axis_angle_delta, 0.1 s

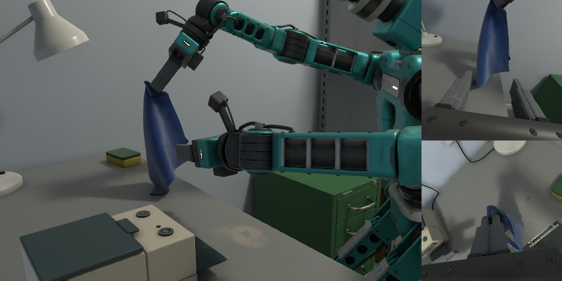R 628 140 1049, 57 34 -75, 27 -94 -21, 4. L 513 265 940, 63 -75 -21, -76 -64 0, 65. Camera 346 1008 1161, 18 -95 -26, -98 -18 -3

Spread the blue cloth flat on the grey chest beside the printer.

right position: 3.5 -1.2 -1.6; rotation: 0.06 -1.00 0.06 8.7; gripper: 0.0
left position: 0.0 0.0 0.0
